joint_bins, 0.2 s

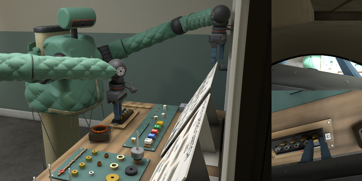R joints 124 64 -120 130 -79 82 -132, 582 -303 36, 0 0 -100, 22 -97 0, 17. L joints 115 29 -99 78 -70 98 -131, 881 124 247, 0 0 -100, 0 -100 0, 110. Torso joints 486. Camera 1260 -1222 491, -51 81 -29, 85 53 -1

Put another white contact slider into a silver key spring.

129 128 130 127 131 130 128 40 128 128 128 128 128 128 128 255 128
